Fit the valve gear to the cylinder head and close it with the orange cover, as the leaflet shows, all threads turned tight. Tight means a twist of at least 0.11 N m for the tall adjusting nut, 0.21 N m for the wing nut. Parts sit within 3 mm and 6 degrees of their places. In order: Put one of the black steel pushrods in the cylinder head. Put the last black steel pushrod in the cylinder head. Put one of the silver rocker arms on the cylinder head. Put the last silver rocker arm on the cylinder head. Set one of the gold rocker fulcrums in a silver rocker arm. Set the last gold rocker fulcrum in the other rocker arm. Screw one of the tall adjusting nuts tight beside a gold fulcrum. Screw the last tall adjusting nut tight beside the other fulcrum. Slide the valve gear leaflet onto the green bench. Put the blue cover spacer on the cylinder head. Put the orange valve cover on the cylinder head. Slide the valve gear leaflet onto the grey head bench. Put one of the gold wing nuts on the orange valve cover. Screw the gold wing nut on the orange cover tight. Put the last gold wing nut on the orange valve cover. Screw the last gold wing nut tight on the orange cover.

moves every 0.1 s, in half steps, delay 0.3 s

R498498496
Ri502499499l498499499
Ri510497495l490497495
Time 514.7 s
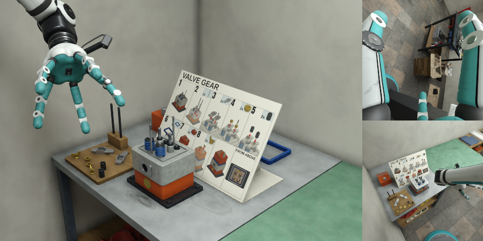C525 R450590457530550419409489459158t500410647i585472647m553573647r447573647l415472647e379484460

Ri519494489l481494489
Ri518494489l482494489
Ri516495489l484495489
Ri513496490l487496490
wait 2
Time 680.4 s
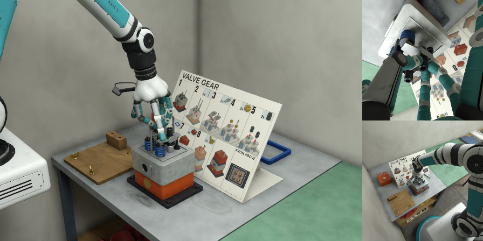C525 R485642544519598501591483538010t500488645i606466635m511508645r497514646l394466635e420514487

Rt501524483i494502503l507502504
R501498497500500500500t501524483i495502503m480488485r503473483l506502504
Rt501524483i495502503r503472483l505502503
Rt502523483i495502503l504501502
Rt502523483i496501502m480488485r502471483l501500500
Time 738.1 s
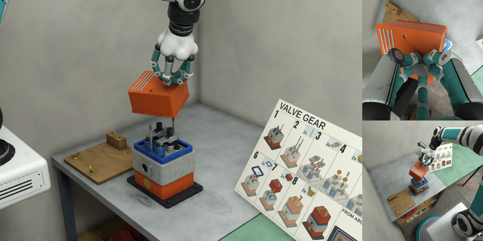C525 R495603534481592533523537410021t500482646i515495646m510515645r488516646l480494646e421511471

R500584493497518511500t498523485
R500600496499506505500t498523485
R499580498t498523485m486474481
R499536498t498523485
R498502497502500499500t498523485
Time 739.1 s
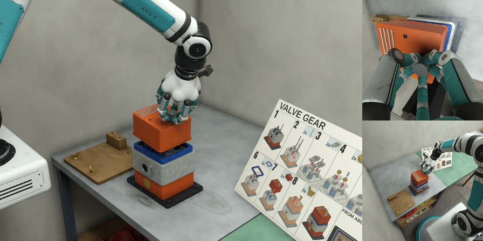C525 R496628529476591534481530407021t500482646i515495646m510515645r488516646l480494646e432516474

R500500500491498496500t498523485
R500500500t498523485
R500502500t498523485r517470476
R499504498t497523485
R498504497t497523485
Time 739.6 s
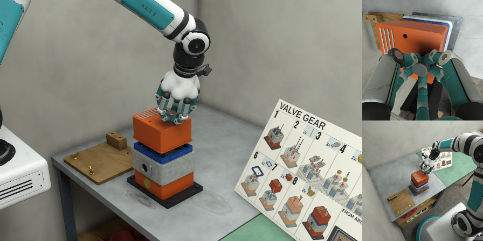C525 R496629529477593528483525405021t500482646i515495646m510515645r488516646l480494646e432516476

R498504497t497523485
R501506497t497523485
R501508497t497523485
R499508498t497523485
R498504497t497524485
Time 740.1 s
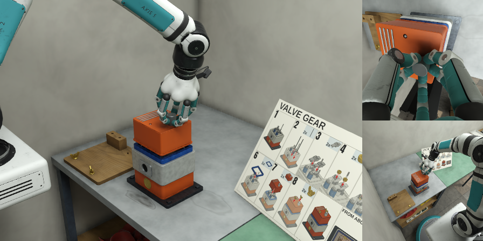C525 R496631530478594527483523404021t500482646i515495646m510515645r488516646l480494646e432516476

Rt497524485
Rt497524485
Rt497524484i474512481
Rt497524484l530509479
Rt497524484
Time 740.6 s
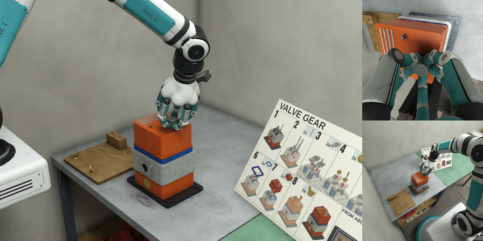C525 R496634530478594527483523404021t500482646i515495646m510515645r488516646l480494646e434517477

R499496498t497524484
R499498498t497524484m488474481
Rt497524484
Rt497524484r517470475
Rt497524484
Rt497524484i475512481
R499498498500500500500t498518489i480509487m489480487r514477483l523508485
Rt499507497i493504496m497493496r505491495l508503496
Rt500499500i501500500m501500500r499500500l500499500
hold
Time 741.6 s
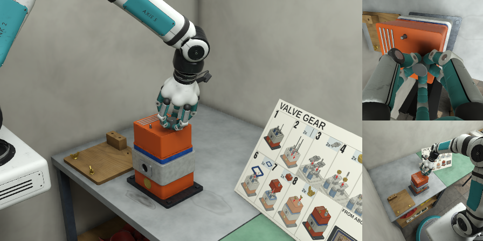C525 R496634530478594527483523404021t500482646i515495646m510515645r488516646l480494646e434517477

Rm500500499r500500499l500500499
Rt500500499i500500499m500500499r500500499l500500499
Rt500498499i502499499m502502499r499502499l498500499
Rt500493500i509497500m505505501r496505500l494498500
Rt500487500i514496500m508509501r493509500l490496500
Rt500487501i514496501m508510501r493509501l488496500
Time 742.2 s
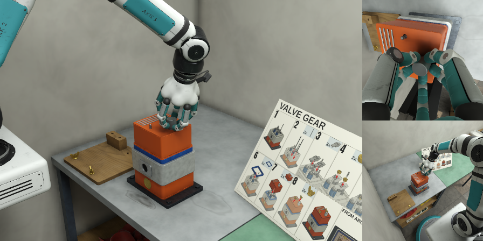C525 R496634530478594527483523404026t500480646i517494646m511517646r487518646l478493647e434517477

Rt500488500i513496500m508510500r493509500l489496500
Ri508497500l493498500
Ri505498500m503504500r498503500l498499500
hold
hold
